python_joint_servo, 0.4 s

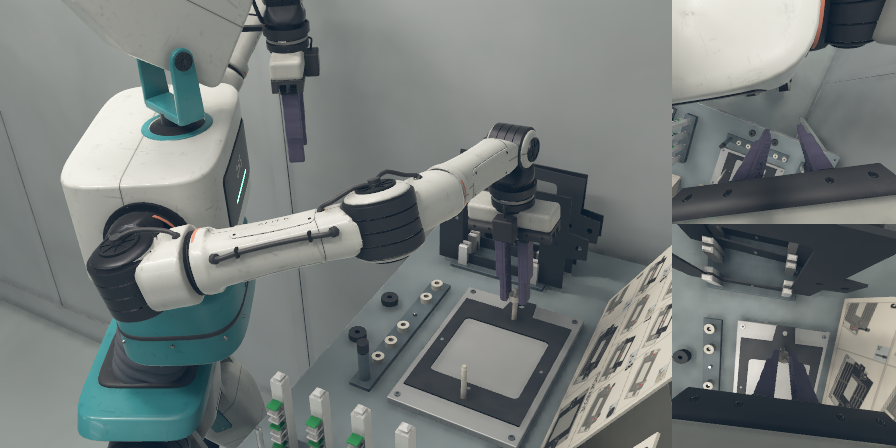R joints 102 2 -106 59 -76 83 -4, 562 -10 55, 7 -4 -100, 86 -51 8, 19. L joints 145 38 -91 124 -36 93 -93, 225 120 269, 0 0 -100, 0 100 0, 48. Torso joints 353. Base. Camera 348 -1000 828, -5 84 -53, 100 2 -6
right.servo_j([1.775, 0.034, -1.847, 1.034, -1.334, 1.441, -0.074])
right.gripper.move(0.019)
left.servo_j([2.523, 0.667, -1.580, 2.159, -0.623, 1.631, -1.622])
left.gripper.move(0.048)
torso.move(0.353)
base.move(0.000, 0.000, 0.000)

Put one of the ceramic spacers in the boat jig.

right.servo_j([1.696, 0.030, -1.847, 0.968, -1.323, 1.416, -0.133])
right.gripper.move(0.010)
